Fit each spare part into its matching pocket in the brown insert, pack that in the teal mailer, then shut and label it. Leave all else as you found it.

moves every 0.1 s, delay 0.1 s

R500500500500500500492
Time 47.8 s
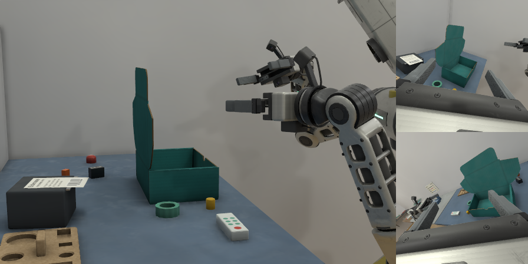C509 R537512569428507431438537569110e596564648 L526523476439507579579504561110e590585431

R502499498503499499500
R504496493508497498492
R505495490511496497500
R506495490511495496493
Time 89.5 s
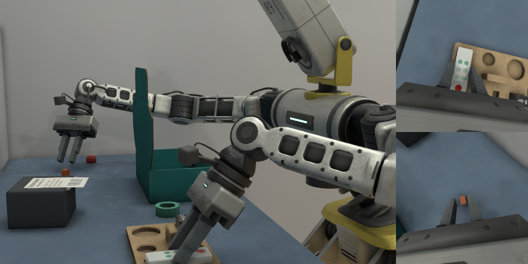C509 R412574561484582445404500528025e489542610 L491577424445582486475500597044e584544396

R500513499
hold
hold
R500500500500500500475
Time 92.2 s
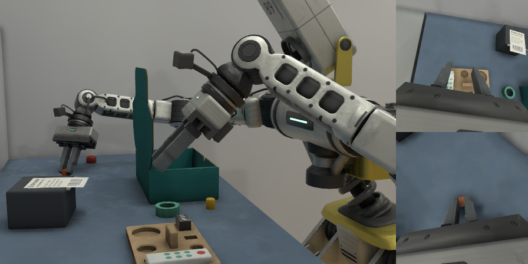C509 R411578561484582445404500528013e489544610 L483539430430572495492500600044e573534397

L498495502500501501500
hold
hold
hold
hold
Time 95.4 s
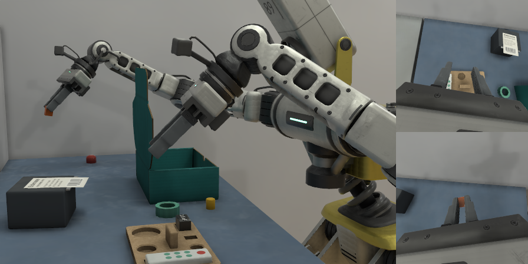C509 R398537574441571461445500583013e492530615 L483536431429571496494500600044e572534398

R500490500e501488501 L500490500e501489500
R501483500e500483500 L501484500e500482499
R500479500e499479499 L500478500e499479500
R500474500e499476498 L500473500e498477501
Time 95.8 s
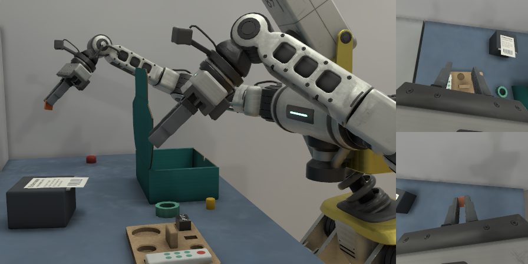C509 R398530574441571461445500583013e492523615 L483530431429571496494500600044e572527398

R500477500e499479498 L500477500e498480501
R500482500e500484499 L500484500e499484500
R500485500e500485500 L500485500e500485500
R500485500e500484501 L500485500e500484500
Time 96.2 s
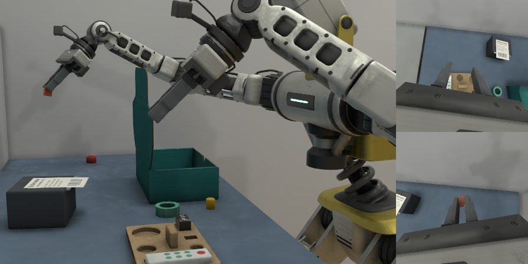C509 R398521574441571461445500583013e492515614 L483521431430571496494500600044e572520398

R500481500e500481500 L500481500e500481500
R500481500e500480500 L500481500e500480500
R500484500e500483500 L500483500e500482499
R500482500e500482500 L500482499e500482500
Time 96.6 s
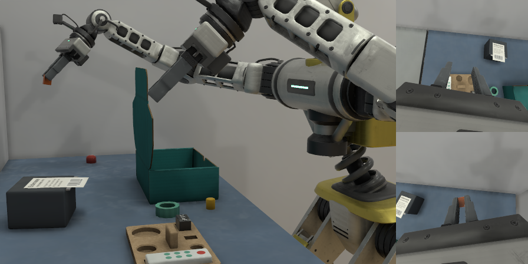C509 R398514574441571461445500583013e492507614 L483514431430571496494500600044e572512398

R500482500e500482500 L500482500e500482500
R500482500e500482500 L500482500e500483500
R500484500e500483500 L500484500e500483499
R500483500e500483500 L500483500e500482500
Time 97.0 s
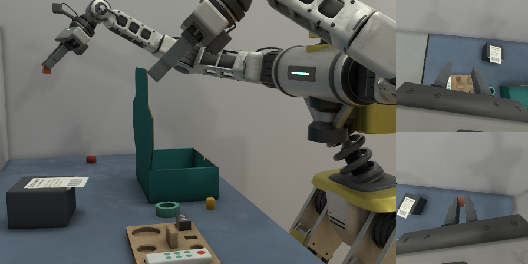C509 R398506574441571461445500583013e492500614 L483506431429571496494500600044e572504398

R500484500e500484500 L500484500e500483500
R500486500e500485501 L500486500e501485500
R500491500e500487502 L500491500e502486499
hold
